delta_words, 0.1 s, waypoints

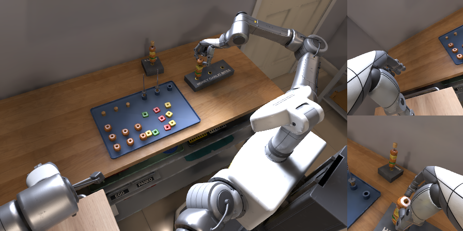R 182 817 928, -26 94 -22, -65 0 76, 14, tips 16 30 122, 18 72 123, 7 47 72, -11 46 64. L -239 643 224, 0 100 0, 69 0 -72, 104, tips 9 10 133, 25 -112 135, 6 -113 135, -11 -113 131. Camera 967, 5 80 59, 100 -6 0

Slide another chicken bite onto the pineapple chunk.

R down 10 ccw 1 close 13t500503499i501496499m500500500r500499501 L left 1 tipaway 0
